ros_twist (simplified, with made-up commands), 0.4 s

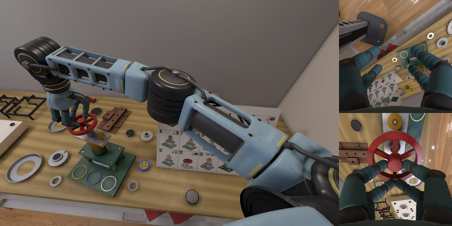R 566 80 292, 8 8 -99, -70 72 1, 20, tips 19 -19 130, 19 18 131, -19 6 126, -19 -7 126. L 303 243 423, 0 0 -100, 94 33 0, 49, tips 19 33 131, 19 -33 131, -19 -33 131, -19 33 131. Base. Head -29 46. Camera 125 -35 665, 61 -34 -72, -48 -88 0

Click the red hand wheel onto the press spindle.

right_twist: {linear: {x: -0.006, y: -0.004, z: -0.025}, angular: {x: 0.00, y: 0.00, z: 0.00}}
right_gripper: {position: 0.005}
right_thumb: {thumb_x: 0.000, thumb_y: 0.000, thumb_z: 0.000}
right_index: {index_x: 0.000, index_y: -0.003, index_z: 0.000}
right_middle: {middle_x: 0.000, middle_y: 0.000, middle_z: 0.000}
right_ring: {ring_x: 0.000, ring_y: 0.002, ring_z: -0.002}
left_twist: {linear: {x: 0.000, y: -0.001, z: 0.000}, angular: {x: 0.00, y: 0.00, z: 0.00}}
left_gripper: {position: 0.050}
left_thumb: {thumb_x: 0.000, thumb_y: 0.000, thumb_z: 0.000}
left_index: {index_x: 0.000, index_y: 0.000, index_z: 0.000}
left_middle: {middle_x: 0.000, middle_y: 0.000, middle_z: 0.000}
left_ring: {ring_x: 0.000, ring_y: 0.000, ring_z: 0.000}
cmd_vel: {linear: {x: 0.000, y: 0.000}, angular: {z: 0.000}}
head: {pan: 0.00, tilt: 0.00}
